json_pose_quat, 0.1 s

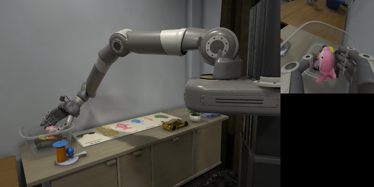R 835 -44 91, 41 67 -62, 91 -37 21, 66, tips 0 -46 176, 30 44 178, 0 44 178, -30 44 178. Base. Camera 118 734 421, 29 -94 -17, -96 -29 -4
{"arm": {"position": [0.835, -0.044, 0.091], "rotation": [0.160, -0.722, -0.538, -0.406], "gripper": 0.066, "thumb": [0.000, -0.046, 0.176], "index": [0.030, 0.044, 0.178], "middle": [0.000, 0.044, 0.178], "ring": [-0.030, 0.044, 0.178]}, "base": [0.000, 0.000, 0.000]}

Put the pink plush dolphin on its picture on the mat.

{"arm": {"gripper": 0.048, "thumb": [0.000, -0.034, 0.176], "index": [0.030, 0.032, 0.178], "middle": [0.000, 0.032, 0.178], "ring": [-0.030, 0.032, 0.178]}}
